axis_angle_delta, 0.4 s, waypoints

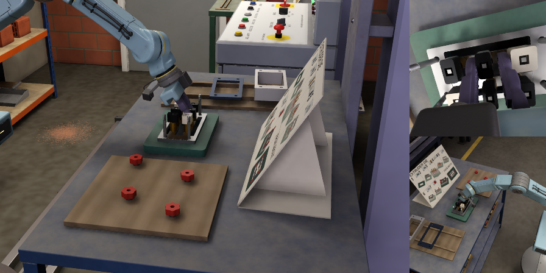R 757 121 75, 52 0 -85, 0 -100 -1, 22. Base. Camera 1021 -1163 615, -16 89 -43, 98 17 0

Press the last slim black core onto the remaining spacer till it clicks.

position: -0.1 0.1 0.3; rotation: 0.59 0.78 0.19 0.2; gripper: 2.1
base: 0.0 0.0 0.0
